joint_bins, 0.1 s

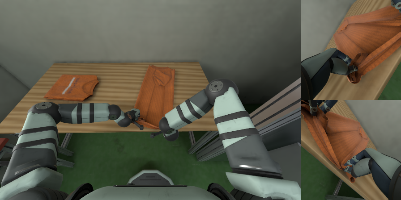R joints 99 7 46 119 65 51 26, 432 -84 32, 9 -1 -100, 100 -3 9, 0, tips 12 29 104, 18 39 104, 3 41 106, -11 39 102. L joints 83 35 70 112 40 47 -46, 484 84 35, 6 -3 -100, -96 26 -6, 0, tips 12 -31 105, 18 -42 106, 3 -44 105, -11 -39 103. Torso joints 760. Base. Head 0 52. Camera 130 1 687, 61 0 -79, 0 -100 0

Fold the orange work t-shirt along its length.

131 130 130 130 127 124 125 0 128 129 127 127 127 127 128 127 127 128 128 128 127 128 134 130 138 128 134 0 128 128 128 128 128 128 128 128 128 128 128 128 128 128 128 128 128 128
